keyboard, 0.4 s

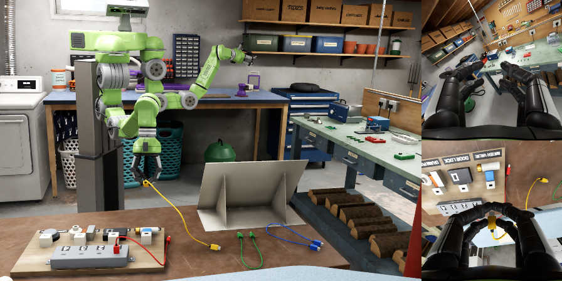R -199 482 1225, 2 97 -24, 100 -2 2, 0, tips 18 -5 143, 18 6 143, -18 13 146, -18 -14 146. L 237 110 2291, 75 10 65, 53 48 -70, 29, tips 18 23 147, 18 -23 146, -18 -23 146, -18 23 146. Base. Camera 726, 1 26 97, 100 -4 0

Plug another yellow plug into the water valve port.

R> w1 thumb 0 -4 1 index 0 5 2 middle 0 4 2 ring 0 -4 2 B 2 -3 2.1
